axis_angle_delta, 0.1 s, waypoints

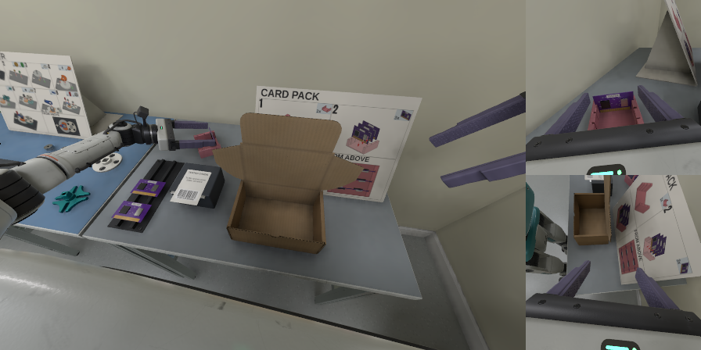R 438 -270 252, 9 52 -85, 98 -18 0, 100. L 631 330 65, 56 -77 -30, -81 -59 2, 106. Base. Camera 145 15 484, 61 13 -78, 20 -98 0

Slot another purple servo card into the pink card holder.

right position: 0.1 0.0 0.0
left position: -1.0 1.3 0.9; rotation: 0.21 0.98 0.04 3.9
base: 0.0 0.0 0.0
